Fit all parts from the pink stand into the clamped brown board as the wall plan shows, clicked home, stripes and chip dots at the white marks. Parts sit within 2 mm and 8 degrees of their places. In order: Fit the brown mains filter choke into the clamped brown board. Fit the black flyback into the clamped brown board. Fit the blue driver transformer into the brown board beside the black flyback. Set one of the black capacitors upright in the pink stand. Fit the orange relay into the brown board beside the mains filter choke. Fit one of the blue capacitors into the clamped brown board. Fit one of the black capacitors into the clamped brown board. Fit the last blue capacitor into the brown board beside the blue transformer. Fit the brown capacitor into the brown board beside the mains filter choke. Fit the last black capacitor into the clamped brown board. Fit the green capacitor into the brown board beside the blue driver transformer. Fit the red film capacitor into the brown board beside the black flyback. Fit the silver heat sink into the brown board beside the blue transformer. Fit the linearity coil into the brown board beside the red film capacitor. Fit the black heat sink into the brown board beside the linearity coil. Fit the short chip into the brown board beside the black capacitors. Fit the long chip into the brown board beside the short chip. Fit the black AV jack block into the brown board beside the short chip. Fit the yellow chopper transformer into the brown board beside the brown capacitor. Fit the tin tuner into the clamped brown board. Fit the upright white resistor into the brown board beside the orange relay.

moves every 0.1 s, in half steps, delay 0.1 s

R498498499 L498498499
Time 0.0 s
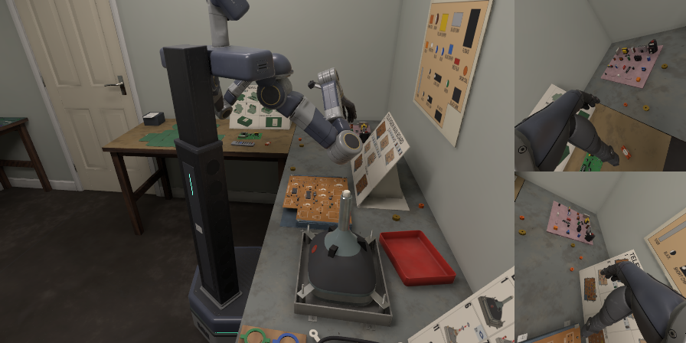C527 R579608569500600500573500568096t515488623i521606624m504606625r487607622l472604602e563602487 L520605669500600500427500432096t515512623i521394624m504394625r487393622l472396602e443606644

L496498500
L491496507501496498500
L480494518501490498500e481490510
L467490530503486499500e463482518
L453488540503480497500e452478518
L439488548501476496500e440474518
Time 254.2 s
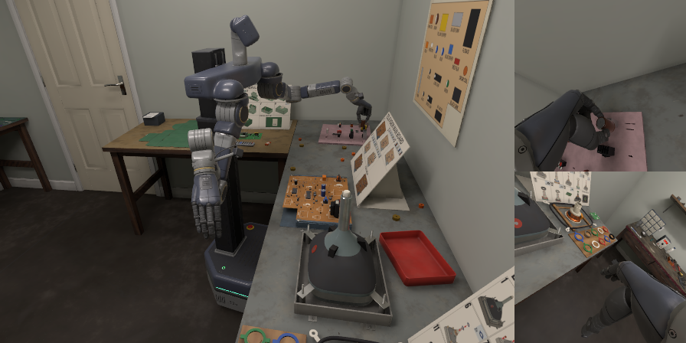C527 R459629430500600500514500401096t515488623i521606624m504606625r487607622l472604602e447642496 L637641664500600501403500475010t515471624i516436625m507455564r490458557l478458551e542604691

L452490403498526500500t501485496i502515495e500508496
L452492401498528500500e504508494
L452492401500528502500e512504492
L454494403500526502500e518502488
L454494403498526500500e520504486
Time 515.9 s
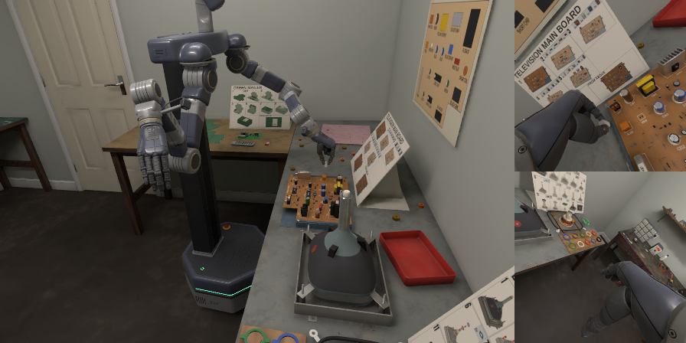C527 R427595438500600500525500403096t515488623i521606624m504606625r487607622l472604602e425610498 L564648551502600500402502519000t516462625i516443626m506455563r490457556l478459551e533589635

L487522446e489500440
L490524466
L494524483
L497522494
L498518500
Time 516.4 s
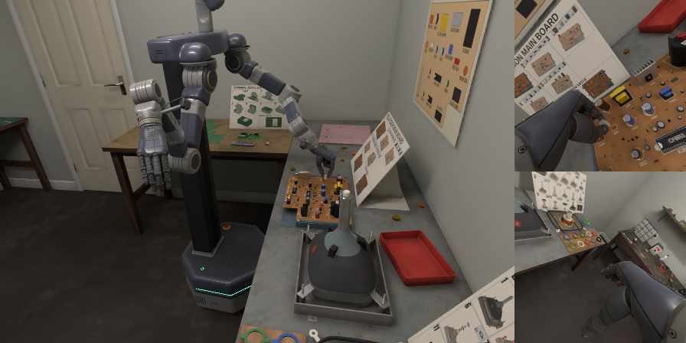C527 R427595438500600500525500403096t515488623i521606624m504606625r487607622l472604602e425610498 L560654537502600500402502519000t516462625i516443626m506455563r490457556l478459551e531590621

L500514502
L498510502
hold
L499500504
hold
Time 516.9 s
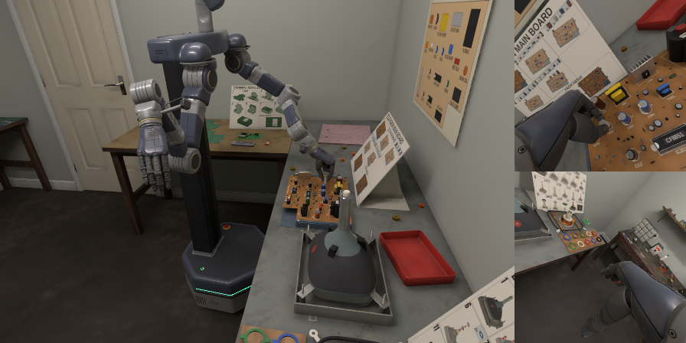C527 R427595438500600500525500403096t515488623i521606624m504606625r487607622l472604602e425610498 L560658537502600500402502519000t516462625i516443626m506455563r490457556l478459551e529591620

hold
hold
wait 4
L498502504500500498500
L498504504
hold
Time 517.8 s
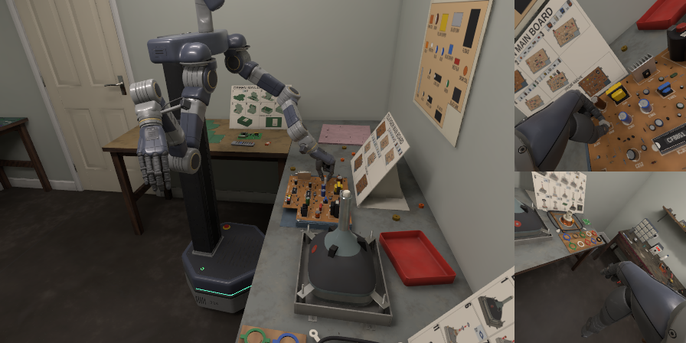C527 R427595438500600500525500403096t515488623i521606624m504606625r487607622l472604602e425610498 L560659537503600500402503519000t516462625i516443626m506455563r490457556l478459551e529591620

L500502502
L500504502
L498504502
L498504502
L499504504
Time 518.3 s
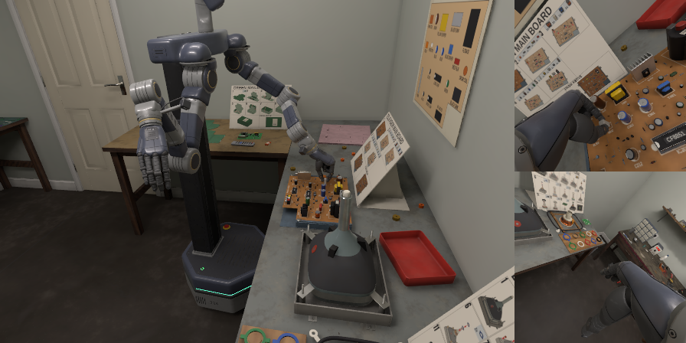C527 R427595439500600500525500403096t515488623i521606624m504606625r487607622l472604602e425610498 L560659537503600500402503519000t516462625i516443626m506455563r490457556l478459551e529591620

L499504504
hold
hold
L498504502t504477490i505524489
L498506502t504473487i505527486
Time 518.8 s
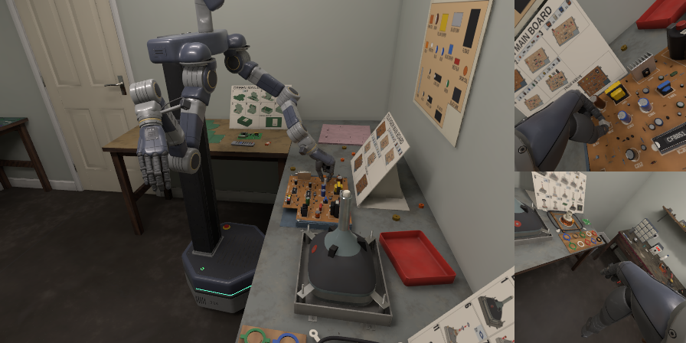C527 R427595439500600500525500403096t515488623i521606624m504606625r487607622l472604602e425610498 L560659537503600500402503519000t516462625i516443626m506455563r490457556l478459551e529592620

L498510502t504472487i505528486
L499512504
L498512504i505528486
hold
hold
